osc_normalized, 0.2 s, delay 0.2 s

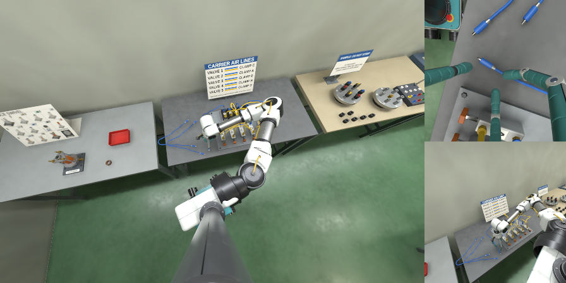R 394 -194 80, -4 2 -100, 91 -41 -4, 45, tips 0 -47 199, 17 10 199, -17 10 199. Base. Head -28 69. Camera 18 -35 1140, 32 -16 -93, -46 -89 0

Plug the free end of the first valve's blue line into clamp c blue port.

[0.003, 0.000, -0.001, 0.000, 0.000, 0.000, 0.48, 0.000, 0.000, 0.000, 0.000, 0.000, 0.000, 0.000, 0.000, 0.000, 0.002, 0.000, 0.000, 0.000, 0.000]
